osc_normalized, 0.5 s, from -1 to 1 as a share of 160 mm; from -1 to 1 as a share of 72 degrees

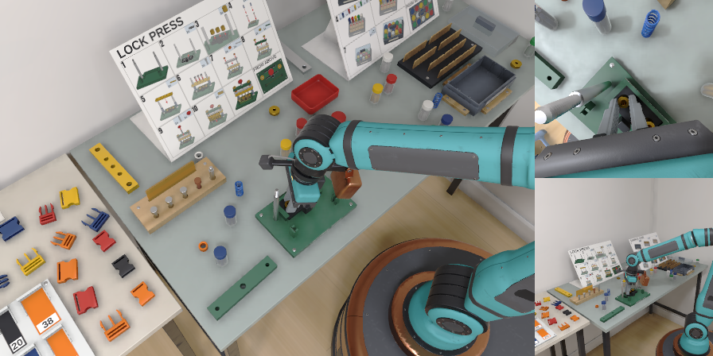R 503 54 42, 17 13 -98, 60 -80 0, 19. Camera 304 525 949, 26 -47 -84, -88 -48 0

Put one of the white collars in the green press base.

[0.001, -0.001, 0.011, 0.000, 0.000, 0.000, 0.39]
